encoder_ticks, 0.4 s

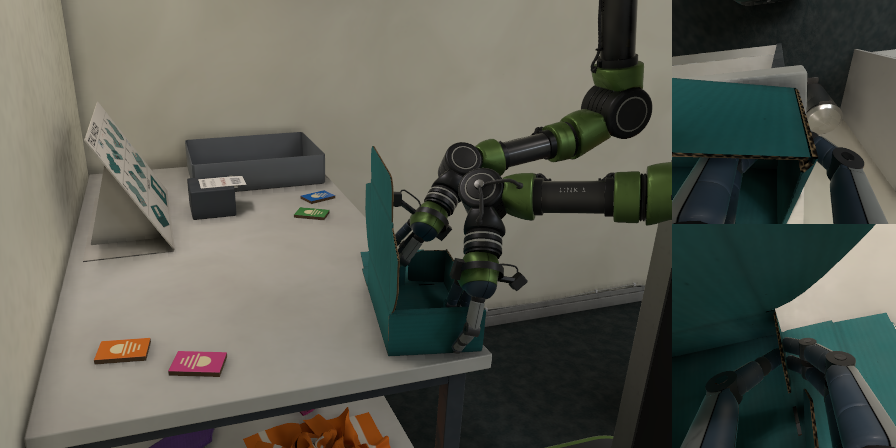R joints 2 -17 98 45 -44 70, 484 -203 848, 57 -18 -80, -32 -95 -1, 0, tips 0 -7 142, 12 5 144, -12 7 146. L joints -40 5 77 -43 -94 -55, 458 35 824, 25 1 -97, 18 98 5, 5, tips 0 16 147, 12 -6 144, -12 -6 144. Torso joints 748. Base. Camera 890 810 1375, -26 -89 -38, -96 28 0
2072,1852,3159,2558,1543,2848,0,0,-7,142,12,5,144,-12,7,146,1597,2103,2929,1553,977,1425,5,0,16,147,12,-6,144,-12,-6,144,748,0,0,2048

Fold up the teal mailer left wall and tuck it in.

2074,1859,3129,2570,1544,2837,0,0,18,128,12,-15,134,-12,-17,133,1598,2110,2892,1557,998,1444,0,0,-12,133,12,13,133,-12,6,138,746,0,0,2048
